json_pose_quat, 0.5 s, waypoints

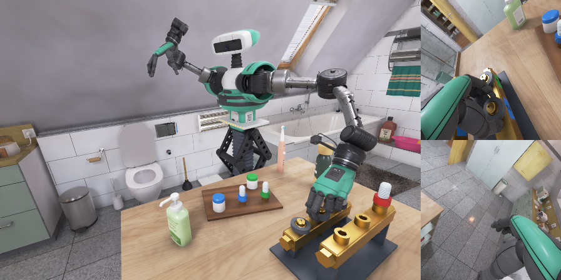R 429 32 1396, 0 0 -100, 100 0 0, 96, tips 15 -12 123, 21 106 124, 4 106 125, -13 107 122, -28 104 102. L 225 710 1004, 0 0 -100, -100 -9 0, 41, tips 15 -18 125, 24 -75 126, 7 -74 126, -10 -43 56, -22 -41 51. Base. Camera 678 972 1393, -41 -85 -34, -89 46 -7
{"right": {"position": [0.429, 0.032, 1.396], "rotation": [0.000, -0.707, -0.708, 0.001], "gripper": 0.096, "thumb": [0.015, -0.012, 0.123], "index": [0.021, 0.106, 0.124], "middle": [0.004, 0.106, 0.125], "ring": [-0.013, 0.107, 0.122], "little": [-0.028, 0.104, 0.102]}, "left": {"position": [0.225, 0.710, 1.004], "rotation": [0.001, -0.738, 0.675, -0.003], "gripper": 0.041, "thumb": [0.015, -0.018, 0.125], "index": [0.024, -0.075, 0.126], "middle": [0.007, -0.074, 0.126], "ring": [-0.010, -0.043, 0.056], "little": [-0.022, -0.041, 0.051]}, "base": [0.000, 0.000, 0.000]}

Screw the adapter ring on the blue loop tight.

{"left": {"rotation": [0.003, -0.540, 0.842, 0.000], "gripper": 0.045, "thumb": [0.016, -0.016, 0.125], "index": [0.024, -0.078, 0.126], "middle": [0.006, -0.077, 0.126], "ring": [-0.011, -0.042, 0.056], "little": [-0.022, -0.041, 0.050]}}
